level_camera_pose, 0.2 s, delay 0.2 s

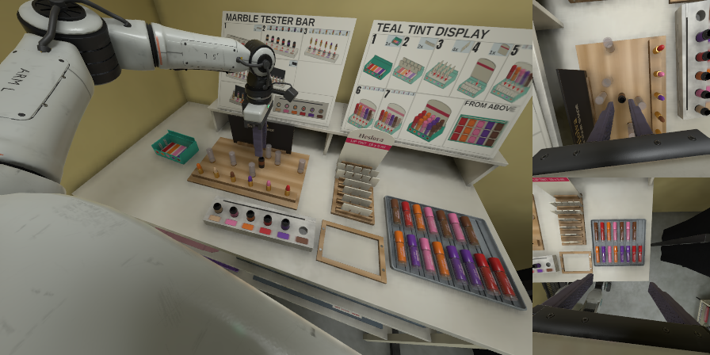R 438 204 86, 0 100 0, 88 0 -47, 128. L -18 395 464, 0 100 0, -26 0 -97, 34. Base. Head 28 49. Camera 1335, 0 76 65, 100 0 0
R610551271500600500588500453128 L495599366500600500474500403034 B500500500 E500500

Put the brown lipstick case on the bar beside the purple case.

L496605365500600500474500403034
